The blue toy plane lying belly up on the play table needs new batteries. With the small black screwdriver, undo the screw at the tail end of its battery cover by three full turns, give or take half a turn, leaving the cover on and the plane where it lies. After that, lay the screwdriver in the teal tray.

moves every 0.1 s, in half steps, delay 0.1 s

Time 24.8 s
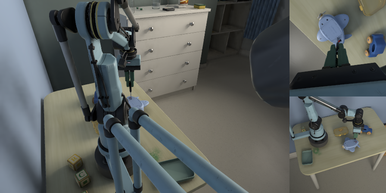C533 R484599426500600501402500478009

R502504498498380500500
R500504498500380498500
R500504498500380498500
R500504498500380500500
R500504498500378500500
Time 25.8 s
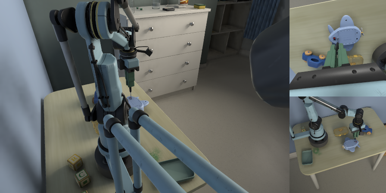C533 R484599426500600500565501424009

R500504500500426498500
R500504498500468498500
hold
hold
hold
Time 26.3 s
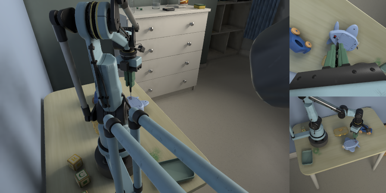C533 R484599426500600501590500457009

R500502500498506500500
R500498500498514500500
R500496500500520500500
R500492500500526500500
R500494500500556500500
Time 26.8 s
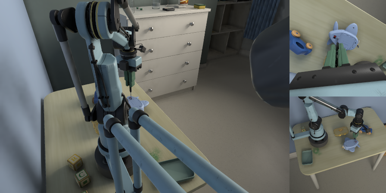C533 R484598426500600500586500449009

R500496500500590500500
R500500500500610500500
R500500500500616500500
R500500500500614500500
R500500500500614500500
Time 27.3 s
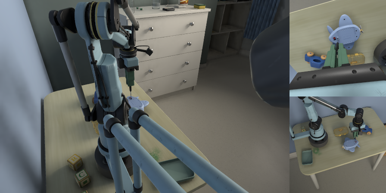C533 R484597426500600500522500402009

R500500500500616500500
R500500500500616500500
R500500500500616500500
R500500500500616500500
R502500500500618500500
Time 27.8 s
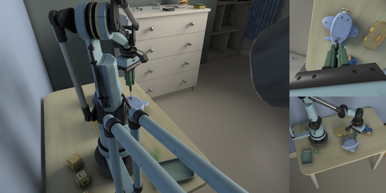C533 R484597426500600500431500428009

R502500500500618500500
R500500500500616500500
R500500500500614502500
R500500500500614502500
R500500500500616500500
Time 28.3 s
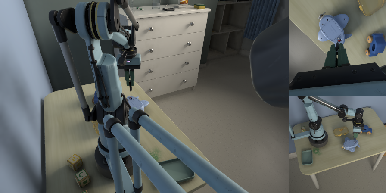C533 R484598426500600500402500520009

R500500500500616500500
R500500500500616500500
R500500500500616500500
R500500500500616500500
R500500500500616500500
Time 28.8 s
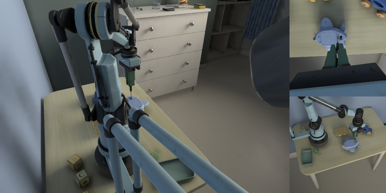C533 R484598426500600500463500593009

R500500500500616500500
R500500500500618500500
R500500500500610500500
R500500500500572500500
R500500500500530500500
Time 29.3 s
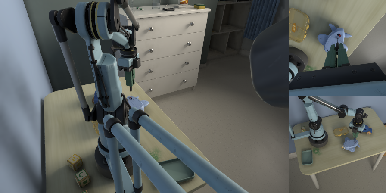C533 R484598426500600500554500584009

hold
hold
R498500500500500500500
hold
R500502500
R500506500
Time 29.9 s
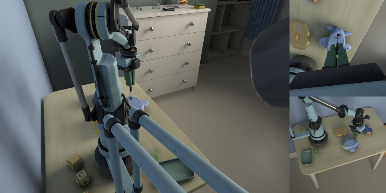C533 R484598426500600500560500580009

R500508500
R500506500
R500504500
hold
hold
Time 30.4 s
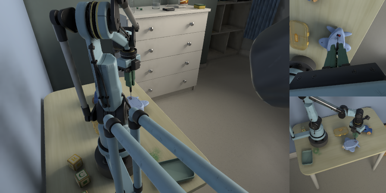C533 R484599426500600500560500580009

R500504498500456500500
R500504498500410500500
R502504500500384500500
R502504500500380500500
R500502500500380500500
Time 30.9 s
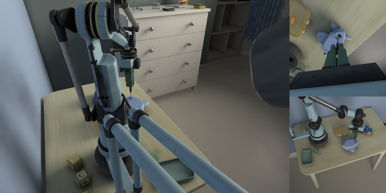C533 R484599427500600500505500600009

R500502500500380498500
R500502500500380498500
R500502500500378500500
R500502500500378500500
R500502500500380500500
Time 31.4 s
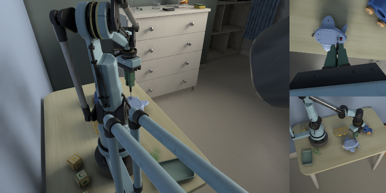C533 R484599427500600500418499557009

R500502500500378498500
R500502498500378498500
R500502498500380500500
R500502500500380500500
R500504500500378500500
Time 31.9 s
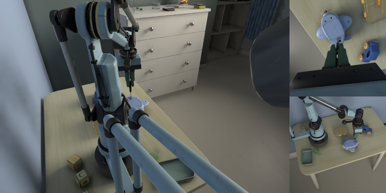C533 R484599427500600500409500459009

R500502500500380498500
R500502498500380498500
R500502498500380500500
R500502498500380500500
R500504500500378500500
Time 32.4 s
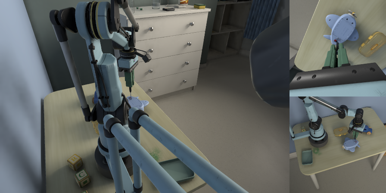C533 R484599426500600500487500401009

R500504500500378500500
R500502498500380500500
R502502498500380500500
R500502498500386500500
R500504500500426500500
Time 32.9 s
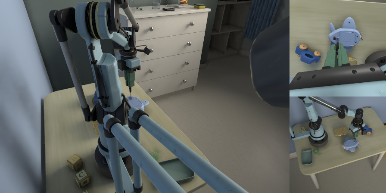C533 R484599426500600500579500438009

R500504500500468500500
hold
hold
hold
R500500498500506498500
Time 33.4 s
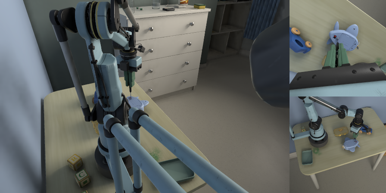C533 R484599426500600500591501458009

R500498498500514498500
R500494500500520500500
R500492500500526502500
R500494500500558500500
R500498500500590500500
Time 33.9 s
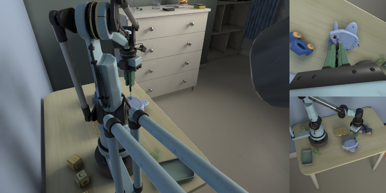C533 R484598426500600500582500443009

R500500500500610500500
R500500500500614500500
R500500500498614500500
R500500500498614500500
R500500500500616500500
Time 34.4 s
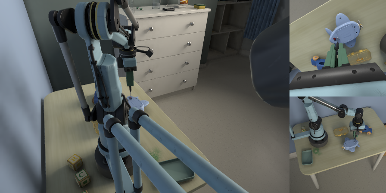C533 R484597426500600500502500400009

R500500500500616500500
R500500500500616500500
R502500500500614500500
R502500500500614500500
R500500500500616500500
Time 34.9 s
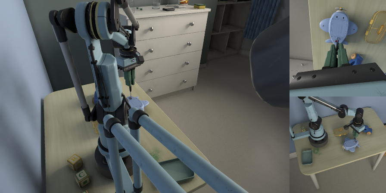C533 R484598426500600500417500444009

R500500500500616500500
R500500500500616500500
R500500500500616500500
R500500500500616500500
R500500500500616500500
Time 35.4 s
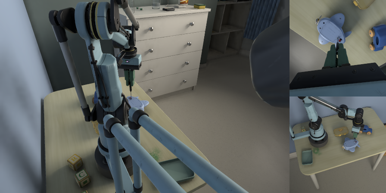C533 R484598426500600500408500539009

R500500500500614500500
R500498500500616500500
R500498500500616500500
R500500500500616500500
R500500500500616500500
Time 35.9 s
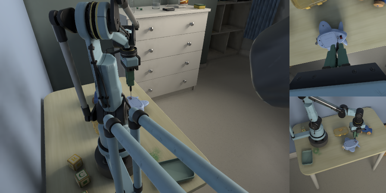C533 R484597426500600500483500599009

R500500500500614500500
R500500500500606500500
R500500500500572500500
hold
R500500500500506500500
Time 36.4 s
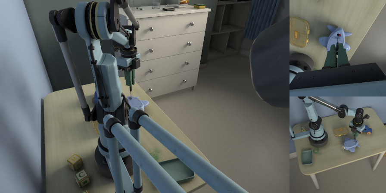C533 R484597426500600500559500581009

hold
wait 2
R498502500
R498504500
R500506500
R500506500
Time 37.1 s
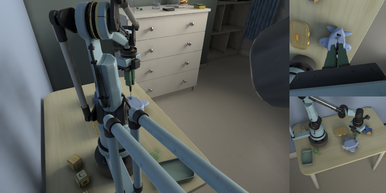C533 R484598426500600500560500580009

R500506500
hold
R500504500500502500500
hold
hold
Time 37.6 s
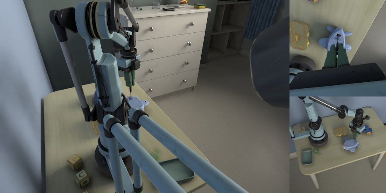C533 R484599426500600500560500580009

R500504498500454500500
R500504498500408500500
R502502500500384498500
R502502500500380498500
R500504500500380500500
